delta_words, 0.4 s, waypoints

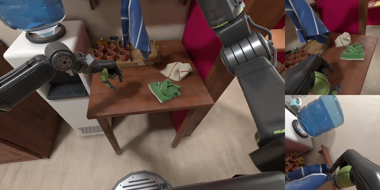R -32 125 546, -8 81 58, -78 -41 48, 0, tips 12 40 123, 17 51 124, 7 45 63, -10 43 56, -22 42 51. L -105 405 376, 33 93 -14, -48 4 -87, 19, tips 15 -23 124, 15 -72 125, 6 -43 74, -10 -40 66, -21 -39 60. Base. Head -8 52. Camera 535, 0 79 61, 100 0 0

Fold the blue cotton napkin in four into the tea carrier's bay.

R right 0t504513495i502488495m500500500r500500500l501500501 L left 16 up 14 away 22 tipnear 5 ccw 8 tipright 11 close 7t500496499i500504499m500499500r500500500l501500500 B500500500 E500500
